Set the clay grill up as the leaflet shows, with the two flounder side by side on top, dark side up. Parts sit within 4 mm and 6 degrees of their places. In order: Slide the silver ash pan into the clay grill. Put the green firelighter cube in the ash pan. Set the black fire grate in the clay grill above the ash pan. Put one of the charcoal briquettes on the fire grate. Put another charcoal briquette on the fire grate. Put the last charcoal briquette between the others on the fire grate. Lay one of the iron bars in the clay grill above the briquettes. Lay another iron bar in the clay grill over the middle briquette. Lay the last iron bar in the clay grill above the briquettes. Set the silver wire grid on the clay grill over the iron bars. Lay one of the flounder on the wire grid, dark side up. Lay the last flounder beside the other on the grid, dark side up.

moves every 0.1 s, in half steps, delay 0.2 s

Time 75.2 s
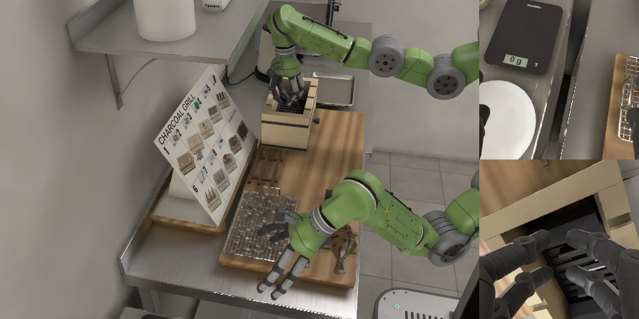C539 R535695561508599494420510558012t518486646i518514647m482514647r482486647e602650543 L509698403436577504506500600126t518574647i518426647m482426647r482574647e606699416

R502504496503466508500
R502502496503470508500e511510493 Le496502500
R502502498502478506500
R504500500502484504500
R504500500
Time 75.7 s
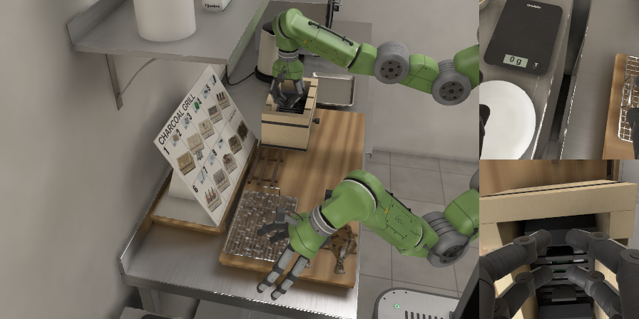C539 R535696560501600499405501531012t518486646i518514647m482514647r482486647e605654540 L509698403436577504506500600126t518574647i518426647m482426647r482574647e606700416

hold
hold
R502512500
R502524502
R504536502
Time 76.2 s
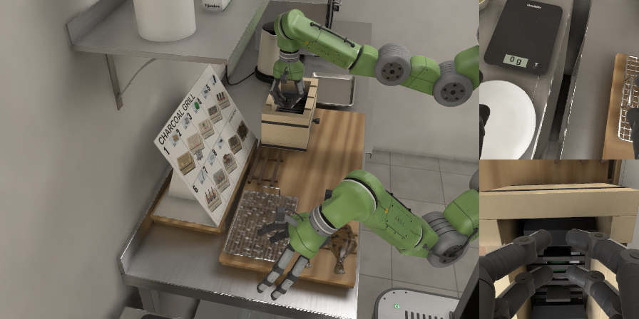C539 R535696560500600500404500527012t518486646i518514647m482514647r482486647e606655540 L509698403436577504506500600126t518574647i518426647m482426647r482574647e605700416

R504540502500502500500
R504534500
R502522500500502502500
R504514500
R504508500
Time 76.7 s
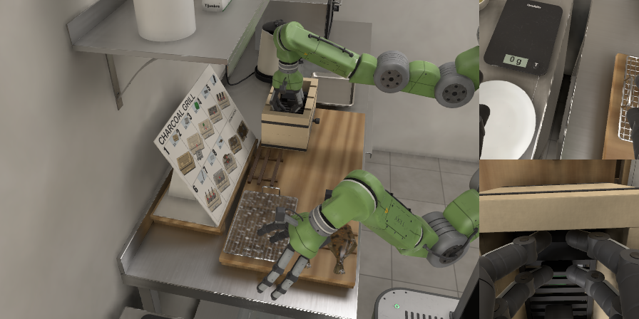C539 R535705561500600500404500528012t518486646i518514647m482514647r482486647e607661540 L509698403436577504506500600126t518574647i518426647m482426647r482574647e605700416

R506504500500498500500
R508504499
R508504499500498500500
R508502501r500499500
Rt500499501
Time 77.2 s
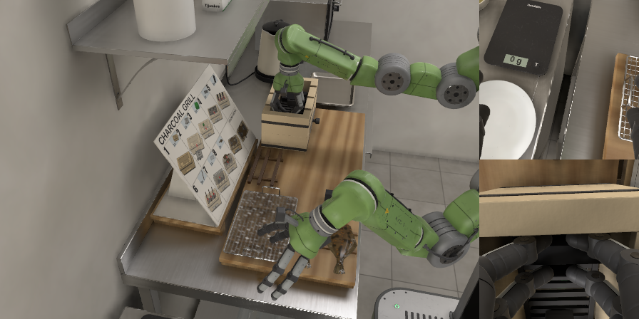C539 R535707560500600500404500527012t518487646i518514647m482514647r482487646e608663539 L509698403436577504506500600126t518574647i518426647m482426647r482574647e605700416

R506502500
R506496500t500498501
R504490500
R502484500t500499500
R502482500
R504488500t500501499
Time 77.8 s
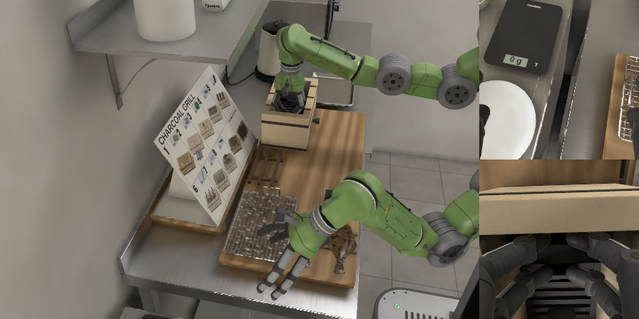C539 R536706560500600500404500527013t519485647i518514647m482514647r482486646e608663539 L509698403436577504506500600126t518574647i518426647m482426647r482574647e605700416

hold
hold
hold
R502484500
R504466500
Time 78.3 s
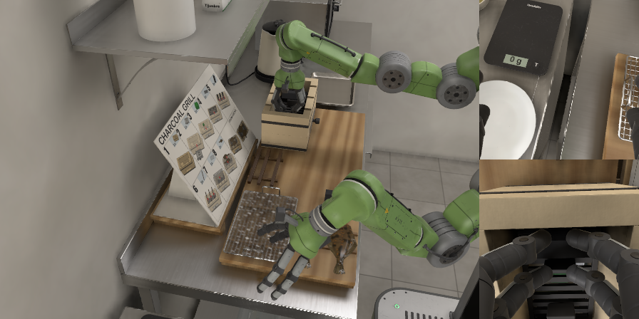C539 R536704560500600500404500527012t519486646i518514647m482514647r482486646e608661539 L509698403436577504506500600126t518574647i518426647m482426647r482574647e605700416

R504444496498502502500
R509432491496506502500t500496500i500503500m500503500r500497500
R516444475494516506500t500491500i500509500m500509500r500491500
R523468459489526511500t500486500i500514500m500514500r500486500
R525486454487530513500t500488500i500512500m500513500r500488500
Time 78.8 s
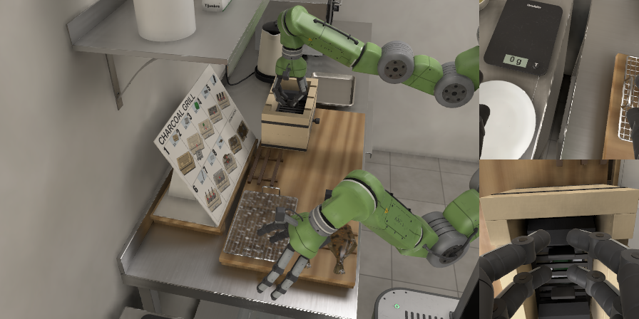C539 R537692559498600498405499530016t519484646i518516647m482515647r482484646e608653539 L509698403436577504506500600126t518574647i518426647m482426647r482574647e605700416

R525494454487530513500m500508500
R525500454487530513500
R525502454489530513500
R525502454491532513500e543546481 Le502494500
R527502454491532513500e542550479
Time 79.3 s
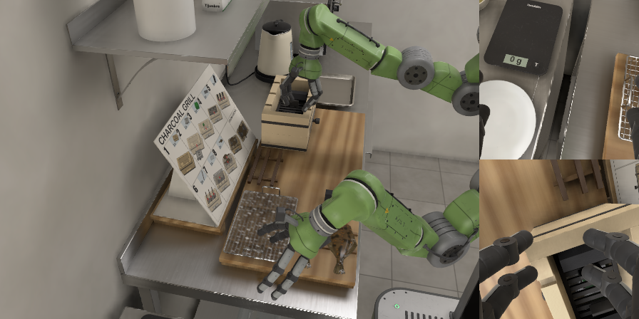C539 R542689546484598490418492556043t519470646i518529647m482529647r482471646e621656534 L509698403436577504506500600126t518574647i518426647m482426647r482574647e605700416

R528506450491532511500e538548479 Le502496502
R528508448490534505500e532544478 Le502494502
R528512444490534501500e526538478 Le502494502
R528518442490534497500e524534478 Le500498500
R528522442490534493500e517526479 Le500496500
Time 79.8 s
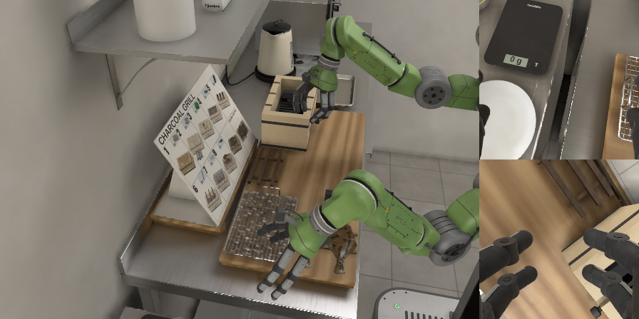C539 R549691532471595490440490579043t519470646i518529647m482529647r482471646e633668528 L509698403436577504506500600126t518574647i518426647m482426647r482574647e606699416

R528524444489532489500e513520483 Le500496500
R528526446485530487500e509516485 Le500496500
R526526448483530487500e509510489
R524528450483528485500e509506491
R523528452481526483500e507506492
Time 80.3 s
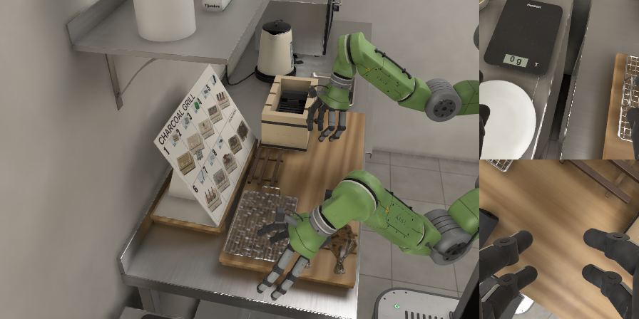C539 R555696518474596489464501593043t519470646i518529647m482529647r482471646e638675523 L509698403436577504506500600126t518574647i518426647m482426647r482574647e607698417

R523528454479526485500e508506495
R523530456479526485500e512506497
R523530459477524484500
R521528461475522486500
R521528463475524488500
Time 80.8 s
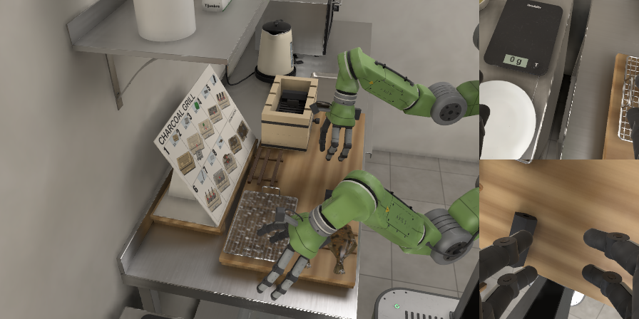C539 R562705503485596476493523597043t519470646i518529647m482529647r482471646e641677521 L509698403436577504506500600126t518574647i518426647m482426647r482574647e607698417

R521528463477524488500
R518526467477522490500
R516522471478518492500
R514516479484514495500
R511510487490510497500
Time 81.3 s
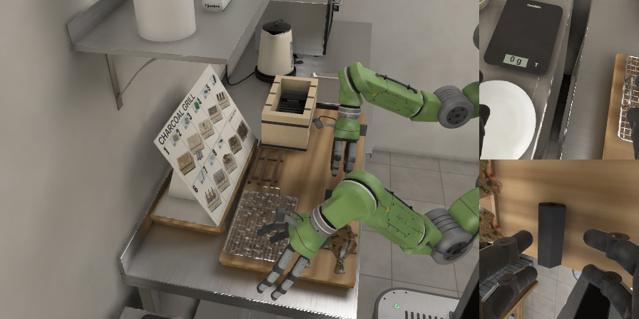C539 R567713493488590458516543589043t519470646i518529647m482529647r482471646e647680521 L509698403436577504506500600126t518574647i518426647m482426647r482574647e607698417

R506504494
hold
hold
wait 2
R500508496498500500500
R499520492
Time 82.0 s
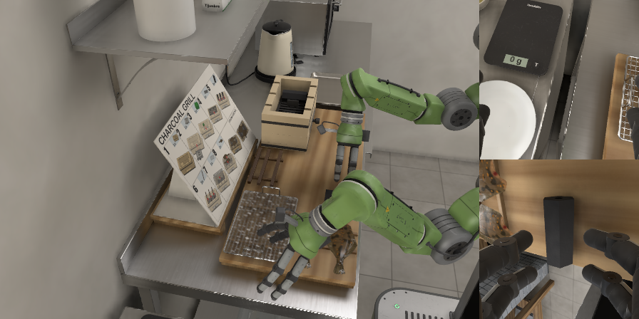C539 R568715490487588453522548585043t519470646i518529647m482529647r482471646e650682521 L509698403436577504506500600126t518574647i518426647m482426647r482574647e607698417

R497530486500502500500e498504500 Le492508497
R497536482
R497534482
R497528486
R501524488
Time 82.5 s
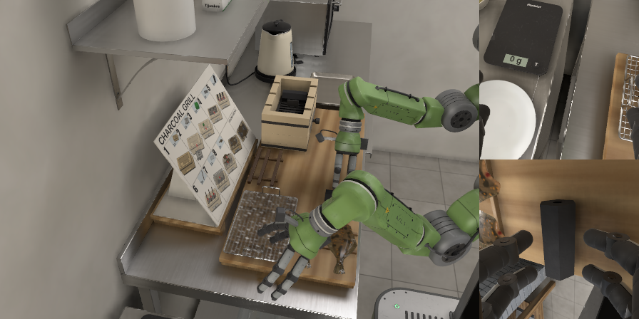C539 R567721487487587453523549584043t519470646i518529647m482529647r482471646e650684520 L509698403436577504506500600126t518574647i518426647m482426647r482574647e606699417

R501516492
R500508496
hold
hold
Rt500502500i500497500m500497500r500503500
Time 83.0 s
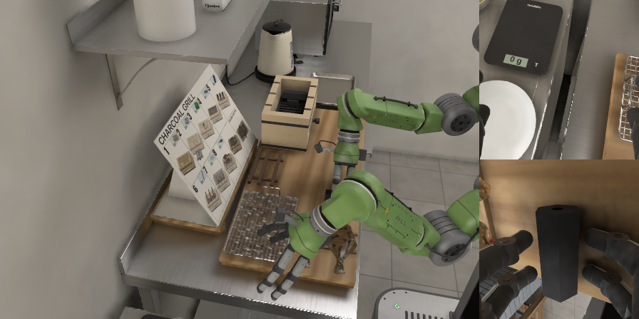C539 R566726484487587453523549584043t519470646i518529647m482529647r482471646e650686520 L509698403436577504506500600126t518574647i518426647m482426647r482574647e606699417

Rt500508500i500495500m500495500r500505500
Rt500509500i500495500m500495500
Rt500504500i500495500m500495500r500505500
Rt500499500i500495500m500495500r500505500
Rt500501500i500498500m500498500r500501500
Rt500508498i500492497m500492497r500508497
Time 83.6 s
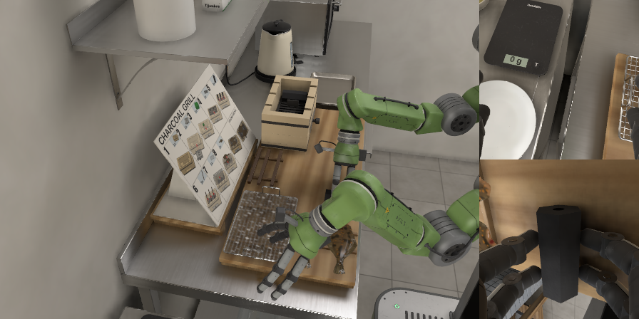C539 R566726483487587453523549584033t519476647i518525647m482525647r482476647e650686520 L509698403436577504506500600126t518574647i518426647m482426647r482574647e606699417

Rt500514496i500485495m500485495r500516495
Rt500515495i500480493m500480493r500520493
Ri500480493
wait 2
R502482502
R502466502
R497450510
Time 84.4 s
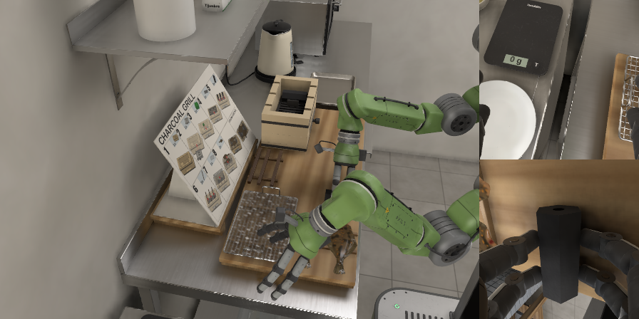C539 R566727483487587453523549584029t519478646i518523646m482523646r482478646e650686520 L509698403436577504506500600126t518574647i518426647m482426647r482574647e606699417

R493440520502500498500
R483436537504500498500
R474438554506500498500
R465440570506500498500
R461442577508498499500
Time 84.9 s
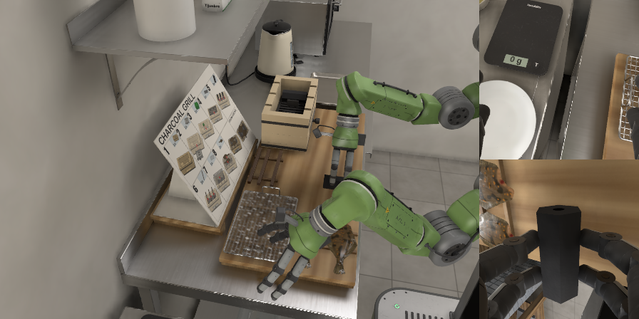C539 R564714488488588455524547585029t519478646i518523646m482523646r482478646e646680520 L509698403436577504506500600126t518574647i518426647m482426647r482574647e606699417

R460444579508498497500
R460444581510500497500
R464448584510502499500
R466452588510500499500
R470460592510500499500
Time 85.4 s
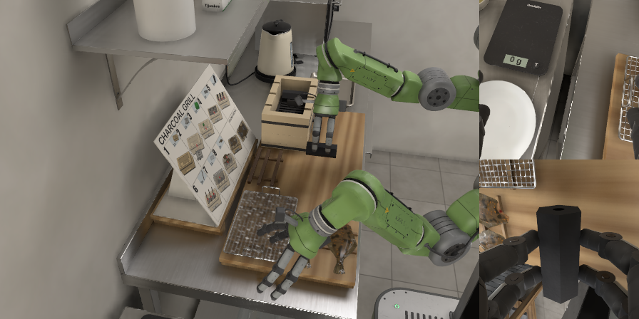C539 R554700506490591460524541588029t519478646i518523646m482523646r482478646e632666525 L509698403436577504506500600126t518574647i518426647m482426647r482574647e606699417

R473466596512500499500e453466535 Le498498500
R479474599512500499500
R481480601512500499500
R485488601512500497500
R489494603512500497500
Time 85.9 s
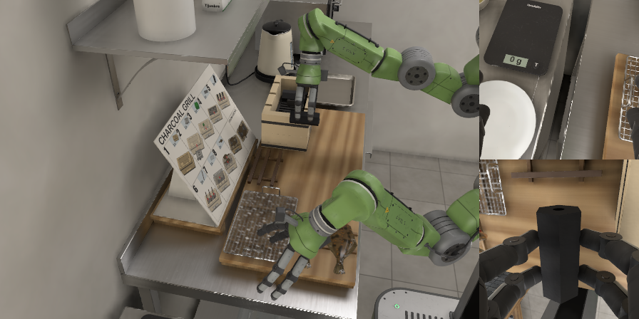C539 R545689531492595469525532591029t519478646i518523646m482523646r482478646e620654534 L509698403436577504506500600126t518574647i518426647m482426647r482574647e606699417

R493500604512500499500
R495504602514500499500
R497508594512500499500
R500510582510500499500
R502508562510500499500
